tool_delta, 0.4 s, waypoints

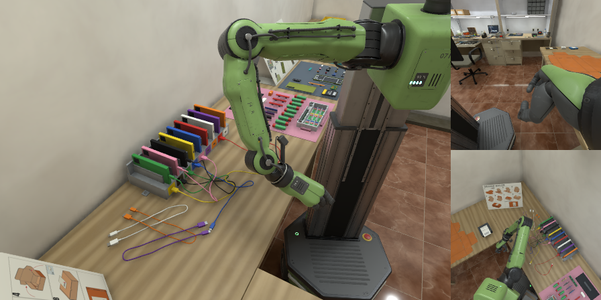R 242 623 552, 43 83 37, 71 -5 -71, 12, tips 17 28 106, 17 67 107, 6 44 74, -10 40 66. Base. Camera 789, -2 63 78, 100 2 0

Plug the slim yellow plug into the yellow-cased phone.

R499499501500500500501t500500500i500499500m500500500r500500500 B500500389
